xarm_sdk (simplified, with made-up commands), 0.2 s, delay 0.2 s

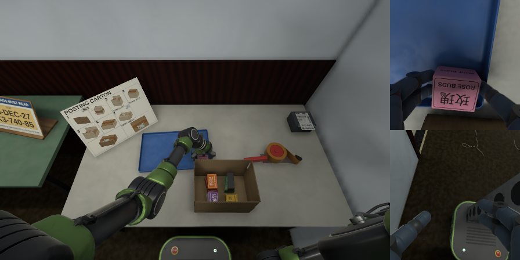R -36 -286 115, -59 2 -81, -19 97 15, 67, tips 0 -43 145, 12 41 146, -12 41 147. L 560 -43 36, 1 0 -100, 1 -100 0, 57, tips 0 38 145, 12 -35 146, -12 -36 147. Base. Head 0 55. Camera 105 -2 959, 57 0 -82, 0 -100 0
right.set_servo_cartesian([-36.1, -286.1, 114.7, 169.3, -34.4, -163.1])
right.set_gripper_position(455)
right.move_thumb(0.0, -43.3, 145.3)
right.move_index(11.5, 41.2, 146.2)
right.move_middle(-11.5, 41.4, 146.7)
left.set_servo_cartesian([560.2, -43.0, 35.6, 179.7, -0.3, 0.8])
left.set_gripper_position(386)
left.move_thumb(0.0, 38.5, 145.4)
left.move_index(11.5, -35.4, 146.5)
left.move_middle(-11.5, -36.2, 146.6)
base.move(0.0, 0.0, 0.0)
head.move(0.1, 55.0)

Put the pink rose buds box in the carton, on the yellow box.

right.set_servo_cartesian([-35.9, -286.1, 114.8, 169.4, -34.5, -163.2])
right.set_gripper_position(461)
right.move_thumb(0.0, -43.4, 145.2)
right.move_index(11.5, 41.5, 146.2)
right.move_middle(-11.5, 41.7, 146.7)
left.set_servo_cartesian([559.8, -44.1, 57.2, 179.9, -0.3, 0.8])
left.set_gripper_position(272)
left.move_thumb(0.0, 27.4, 143.4)
left.move_index(11.5, -27.8, 145.5)
left.move_middle(-11.5, -27.5, 145.5)
base.move(-0.1, 0.0, 0.0)
